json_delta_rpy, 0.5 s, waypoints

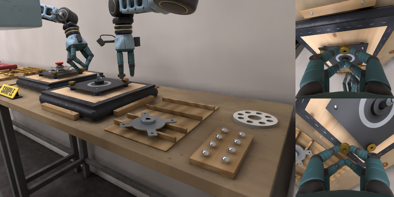R 368 -159 118, 1 -1 -100, 71 70 0, 19, tips 19 -18 131, 19 18 131, -19 7 127, -19 -6 127. L 366 82 126, -8 -43 -90, 99 -16 -1, 19, tips 18 17 130, 19 -18 131, -19 -7 127, -19 6 127. Base. Camera -182 -669 255, 76 58 -30, 60 -80 -3

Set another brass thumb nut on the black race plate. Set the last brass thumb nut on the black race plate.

{"right": {"position": {"x": -72.8, "y": 55.2, "z": -13.3}, "rotation": {"roll": 0.3, "pitch": 0.4, "yaw": 25.2}, "grip": 0.04, "thumb": {"thumb_x": 0.0, "thumb_y": 10.3, "thumb_z": -3.3}, "index": {"index_x": 0.0, "index_y": -15.9, "index_z": -6.0}, "middle": {"middle_x": 0.0, "middle_y": -3.1, "middle_z": -1.9}, "ring": {"ring_x": 0.0, "ring_y": 4.0, "ring_z": -1.7}}, "left": {"position": {"x": 60.0, "y": -47.3, "z": -14.8}, "rotation": {"roll": -0.3, "pitch": -0.3, "yaw": 18.7}, "grip": 0.04, "thumb": {"thumb_x": 0.0, "thumb_y": -10.2, "thumb_z": -3.3}, "index": {"index_x": 0.0, "index_y": 16.2, "index_z": -6.1}, "middle": {"middle_x": 0.0, "middle_y": 3.9, "middle_z": -1.7}, "ring": {"ring_x": 0.0, "ring_y": -3.9, "ring_z": -1.6}}, "base": {"forward": -0.1, "left": 0.0, "turn_left": 0.0}}
